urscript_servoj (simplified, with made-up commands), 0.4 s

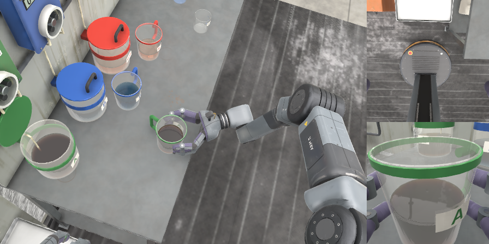R joints 26 75 -105 66 57 78 104, 458 -569 71, 82 55 -14, 56 -83 0, 98, tips 22 -59 176, 22 58 176, -22 54 176, -22 -57 176. L joints 96 30 -83 94 -84 100 -25, 535 -12 460, 0 0 -100, 0 -100 0, 151, tips 22 88 176, 22 -88 176, -22 -88 176, -22 88 176. Torso joints 851. Camera 368 -57 1173, 6 -46 -88, -95 -31 10
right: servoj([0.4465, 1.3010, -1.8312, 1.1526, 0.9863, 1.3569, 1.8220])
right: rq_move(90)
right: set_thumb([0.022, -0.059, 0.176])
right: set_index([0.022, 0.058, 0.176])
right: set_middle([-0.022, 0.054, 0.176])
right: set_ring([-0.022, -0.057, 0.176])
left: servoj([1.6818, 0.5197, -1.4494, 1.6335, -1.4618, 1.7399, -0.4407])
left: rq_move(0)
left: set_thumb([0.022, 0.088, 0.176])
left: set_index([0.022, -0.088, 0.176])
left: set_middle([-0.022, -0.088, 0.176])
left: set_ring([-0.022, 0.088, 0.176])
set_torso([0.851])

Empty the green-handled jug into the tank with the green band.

right: servoj([0.4504, 1.3193, -1.8279, 1.1760, 0.9807, 1.3496, 1.8199])
right: rq_move(122)
right: set_thumb([0.022, -0.029, 0.173])
right: set_index([0.022, 0.014, 0.169])
right: set_middle([-0.022, 0.013, 0.168])
right: set_ring([-0.022, -0.013, 0.168])
left: servoj([1.6816, 0.5215, -1.4492, 1.6354, -1.4618, 1.7396, -0.4405])
